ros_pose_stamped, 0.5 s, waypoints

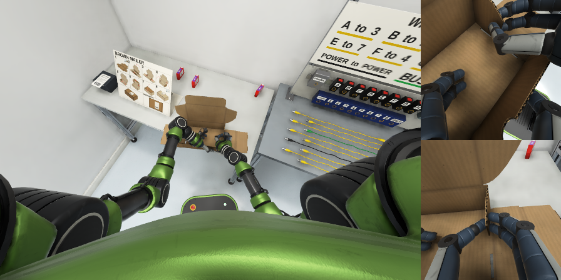R 514 -126 823, 81 -17 -56, -20 -98 0, 0, tips 0 -13 143, 12 3 144, -12 2 146. L 476 -23 809, 16 -53 -83, -92 -39 8, 89, tips 0 55 145, 12 -53 147, -12 -51 146. Base. Camera 89 -6 1679, 42 -4 -91, -8 -100 0
right_pose: {position: {x: 0.5138, y: -0.1260, z: 0.8226}, orientation: {x: 0.878, y: -0.089, z: 0.468, w: 0.050}}
right_gripper: {position: 0.0000}
right_thumb: {thumb_x: 0.0000, thumb_y: -0.0130, thumb_z: 0.1434}
right_index: {index_x: 0.0115, index_y: 0.0033, index_z: 0.1444}
right_middle: {middle_x: -0.0115, middle_y: 0.0017, middle_z: 0.1464}
left_pose: {position: {x: 0.4761, y: -0.0232, z: 0.8093}, orientation: {x: 0.806, y: -0.517, z: 0.218, w: 0.188}}
left_gripper: {position: 0.0893}
left_thumb: {thumb_x: 0.0000, thumb_y: 0.0545, thumb_z: 0.1454}
left_index: {index_x: 0.0115, index_y: -0.0531, index_z: 0.1469}
left_middle: {middle_x: -0.0115, middle_y: -0.0506, middle_z: 0.1464}
base: {forward: 0.0000, left: 0.0000, turn_left: 0.000}

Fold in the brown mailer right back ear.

right_pose: {position: {x: 0.5117, y: -0.1256, z: 0.8158}, orientation: {x: 0.857, y: -0.086, z: 0.506, w: 0.051}}
right_thumb: {thumb_x: 0.0000, thumb_y: -0.0022, thumb_z: 0.1385}
right_index: {index_x: 0.0115, index_y: 0.0001, index_z: 0.1432}
right_middle: {middle_x: -0.0115, middle_y: -0.0149, middle_z: 0.1370}
left_pose: {position: {x: 0.4752, y: -0.0233, z: 0.8010}, orientation: {x: 0.810, y: -0.510, z: 0.206, w: 0.202}}
left_gripper: {position: 0.0921}
left_thumb: {thumb_x: 0.0000, thumb_y: 0.0506, thumb_z: 0.1454}
left_index: {index_x: 0.0115, index_y: -0.0534, index_z: 0.1469}
left_middle: {middle_x: -0.0115, middle_y: -0.0636, middle_z: 0.1464}
base: {forward: 0.0003, left: 0.0004, turn_left: 0.001}
